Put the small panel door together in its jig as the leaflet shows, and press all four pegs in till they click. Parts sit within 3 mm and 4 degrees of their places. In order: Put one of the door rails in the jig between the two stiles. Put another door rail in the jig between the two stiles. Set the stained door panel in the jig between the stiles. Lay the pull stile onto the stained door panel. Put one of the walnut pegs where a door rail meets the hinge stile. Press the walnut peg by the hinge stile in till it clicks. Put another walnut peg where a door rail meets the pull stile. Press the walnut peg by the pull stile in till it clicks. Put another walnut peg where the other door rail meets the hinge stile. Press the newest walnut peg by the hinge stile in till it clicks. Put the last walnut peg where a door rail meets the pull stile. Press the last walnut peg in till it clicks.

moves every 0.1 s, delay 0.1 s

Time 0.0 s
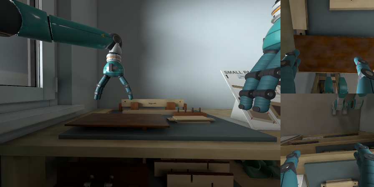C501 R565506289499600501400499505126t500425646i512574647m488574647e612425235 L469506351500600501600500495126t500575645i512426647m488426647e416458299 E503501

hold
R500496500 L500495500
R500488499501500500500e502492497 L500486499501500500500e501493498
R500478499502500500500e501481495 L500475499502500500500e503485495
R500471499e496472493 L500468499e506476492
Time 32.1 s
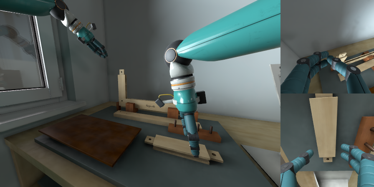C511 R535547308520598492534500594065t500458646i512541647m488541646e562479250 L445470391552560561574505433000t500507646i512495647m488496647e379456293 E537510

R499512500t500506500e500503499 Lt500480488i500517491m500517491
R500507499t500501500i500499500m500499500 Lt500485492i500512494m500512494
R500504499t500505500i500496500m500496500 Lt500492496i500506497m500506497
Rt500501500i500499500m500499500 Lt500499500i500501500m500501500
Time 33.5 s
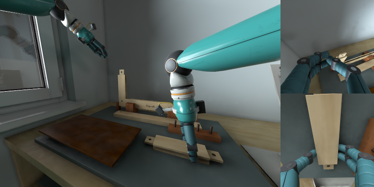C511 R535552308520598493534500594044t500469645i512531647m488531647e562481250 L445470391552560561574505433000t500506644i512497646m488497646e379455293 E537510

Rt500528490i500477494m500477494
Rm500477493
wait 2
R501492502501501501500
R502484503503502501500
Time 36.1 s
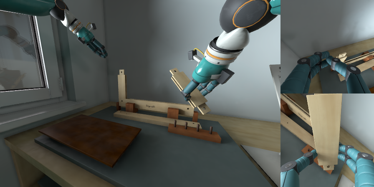C511 R547517333510569572592466519043t500470645i512531647m488531646e589477233 L445470391552560561574505433000t500506645i512497646m488497646e379455293 E537510

R507494516514511505500
R508496516514511505500
R508495516514511506500
R508496516514511506500e494515504
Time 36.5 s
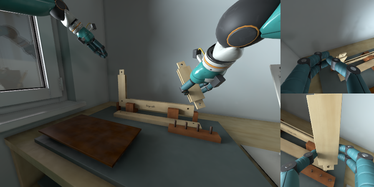C511 R551515340518554582596473497043t500470645i512531647m488531646e588484234 L445470391552560561574505433000t500506645i512497646m488497646e379455293 E537510

R508496517514511505500e491516506
R507496517514511505500e488524506
R507496517514511505500e484534506
R508495517515511505500e480538505
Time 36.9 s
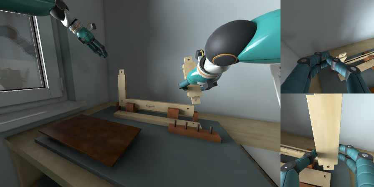C511 R554513347526541587596482479043t500470645i512531647m488531646e585490236 L445470391552560561574505433000t500506645i512497646m488497646e379456293 E537510

R508496517515511505500e477535506
R508496516514511505500e475528507
R506502513511509504500e478523505
R503507508507506503500e483518502
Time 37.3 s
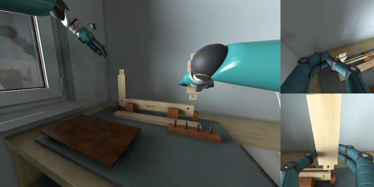C511 R558511354539524589592497460043t500470645i512531647m488531646e573506239 L445470391552560561574505433000t500506645i512497646m488497646e379456293 E537510

R501510503504503501500e489514500
R501508501e493511498
R500505500
hold
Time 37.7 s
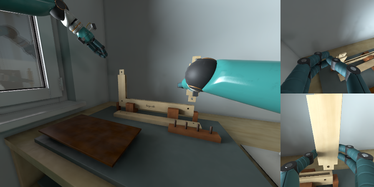C511 R558515355541522588591499458043t500470645i512531647m488531646e570511239 L445470391552560561574505433000t500506645i512497646m488497646e379456293 E537510

hold
hold
R499501500
R497501500501499500500e496507499
R494502500501498500500e494511497
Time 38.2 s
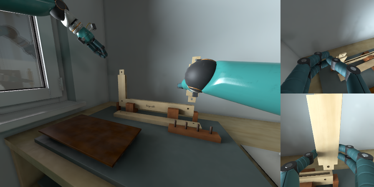C511 R558515355541521589591499458043t500470645i512531647m488531646e570511239 L445470391552560561574505433000t500506645i512497646m488497646e379455293 E537510

R493502499501498499500e494511497
R494502499501498499500e495510497
R495504499501499499500e495510498
R497504500t500527491i500477493e495509498
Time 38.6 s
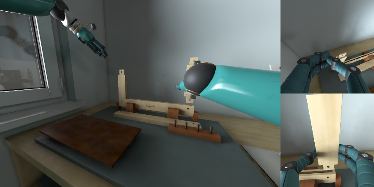C511 R555516355539520590592499461043t500470645i512531647m488531646e567517237 L445470391552560561574505433000t500506645i512497646m488497646e379456293 E537510

R498503500501500500500e495507498
R500501500e497504498
hold
hold
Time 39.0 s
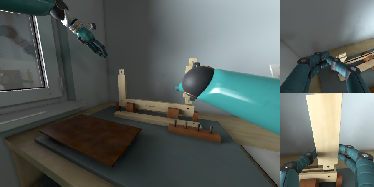C511 R554517355539519590592500461043t500470645i512531646m488531646e565519237 L445470391552560561574505433000t500506645i512497646m488497646e379456293 E537510

hold
hold
R499500500499499500500
Re497504499
R500502500499499499500
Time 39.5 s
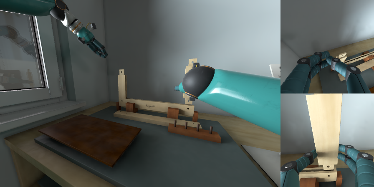C511 R554517355538520590592499462043t500470645i512531646m488531646e565519236 L445470391552560561574505433000t500506645i512497646m488497646e379456293 E537510

R500504500e494507498
R500503500500500500500e492508498
R500504500e492508498
R500505500e494508498
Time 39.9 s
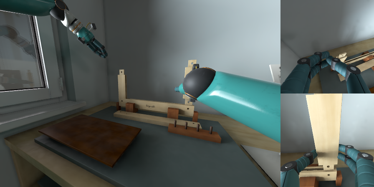C511 R554519355537520591593499462043t500470645i512531646m488531646e563522236 L445470391552560561574505433000t500506645i512497646m488497646e379455293 E537510

R500506500e494507498
R500506500
R500503500 L500499500
R500505500
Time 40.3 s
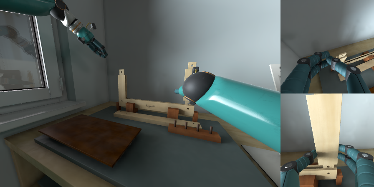C511 R554521355537520591593499462043t500470645i512531646m488531646e561525235 L445470391552560561574505433000t500506645i512497646m488497646e379456293 E537510

R500506500
R500506500
R500506500
R500505500
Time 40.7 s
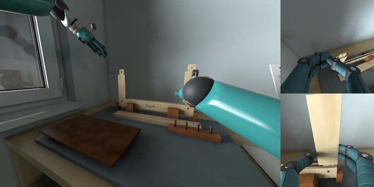C511 R554524355537520591593499462043t500470645i512531646m488531646e560526234 L445470391552560561574505433000t500506645i512497646m488497646e379455293 E537510

R500505500
R500505500
R500505500
R500503499
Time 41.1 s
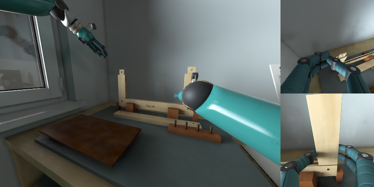C511 R554526355537520591593499462043t500470645i512531646m488531646e559527234 L445470391552560561574505433000t500506645i512497646m488497646e379455293 E537510

hold
R500501500
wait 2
Rt500521494i500482495m500483495
Rt500507499i500494499m500494499
Rt500499500i500501500m500501500
Rt500498500i500502500m500502500
Rt500497500i500503500m500503500
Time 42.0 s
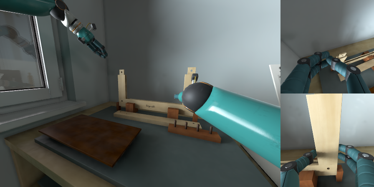C511 R554526355537520591593499462048t500468645i512533647m488533646e559527233 L445470391552560561574505433000t500506645i512497646m488497646e379455293 E537510

Rt500496500i500504500m500504500
Rt500490500i500509500m500508500
Rt500492500i500507500
hold
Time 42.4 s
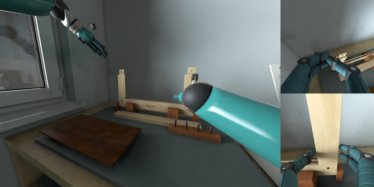C511 R554527355537520591593499462062t500460645i512539647m488539647e559527233 L445470391552560561574505433000t500506645i512497646m488497646e379455293 E537510

hold
R499499498
R495497489
R492493478499500501500t500504500i500496500m500496500
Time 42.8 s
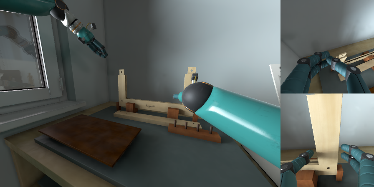C511 R554526354537520591593499462065t500458645i512541647m488541646e559527233 L445470391552560561574505433000t500506645i512497646m488497646e379455293 E537510

R492481469496500504500t500512500i500488500m500488500e513506489
R495469464492499507500t500512500i500488500m500488500e517497494
R498460465488498510500t500512500i500488500m500488500e516488502
R501456468486498511500t500511500i500489500m500489500e512480510
